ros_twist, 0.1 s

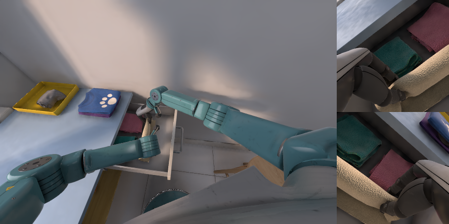R 568 -32 638, -13 -5 -99, 44 89 -11, 6, tips 15 30 126, 21 51 126, 4 51 126. L 419 40 639, 9 -16 -98, -44 -89 10, 7, tips 15 -30 126, 22 -52 126, 4 -52 127. Base. Head -20 54. Camera 182 -25 1246, 55 -20 -81, -34 -94 0

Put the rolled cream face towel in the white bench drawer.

right_twist: {linear: {x: 0.031, y: 0.062, z: 0.008}, angular: {x: 0.00, y: 0.00, z: 0.00}}
right_gripper: {position: 0.000}
right_thumb: {thumb_x: 0.000, thumb_y: 0.000, thumb_z: 0.000}
right_index: {index_x: 0.000, index_y: 0.000, index_z: 0.000}
right_middle: {middle_x: 0.000, middle_y: 0.000, middle_z: 0.000}
left_twist: {linear: {x: 0.033, y: 0.062, z: 0.020}, angular: {x: 0.00, y: 0.00, z: 0.00}}
left_gripper: {position: 0.000}
left_thumb: {thumb_x: 0.000, thumb_y: 0.000, thumb_z: 0.000}
left_index: {index_x: 0.000, index_y: 0.000, index_z: 0.000}
left_middle: {middle_x: 0.000, middle_y: 0.000, middle_z: 0.000}
cmd_vel: {linear: {x: 0.000, y: 0.000}, angular: {z: 0.00}}
head: {pan: 0.00, tilt: 0.00}
